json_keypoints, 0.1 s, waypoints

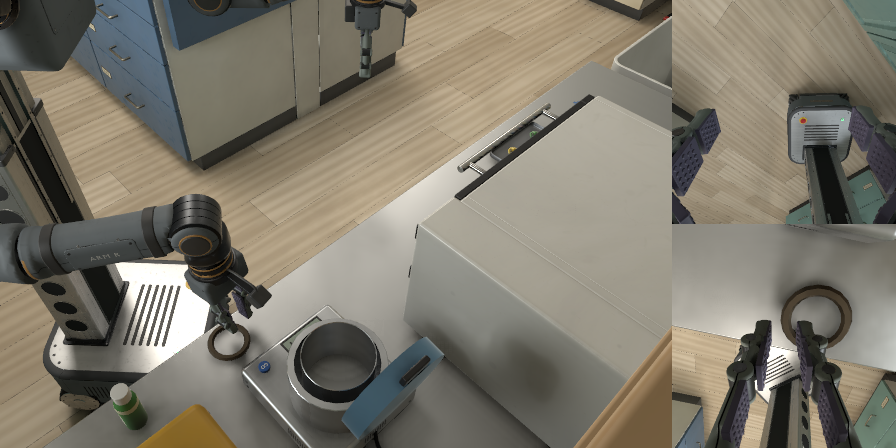R 440 -405 45, 10 3 -99, -58 -81 -9, 22. L 641 216 119, 0 0 -100, 0 -100 0, 106. Camera 618 -907 844, -2 66 -75, 100 4 1
{"right": {"points": [428.0, -409.1, 164.0, 452.6, -388.2, 46.5, 428.3, -422.3, 42.9]}, "left": {"points": [640.8, 215.3, 239.4, 640.6, 152.7, 119.2, 640.7, 278.7, 119.6]}}

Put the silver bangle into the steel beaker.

{"right": {"points": [432.8, -412.1, 141.3, 457.8, -391.5, 23.8, 433.4, -425.6, 20.2]}, "left": {"points": [640.8, 215.6, 239.3, 640.7, 152.8, 119.2, 640.8, 278.8, 119.4]}}
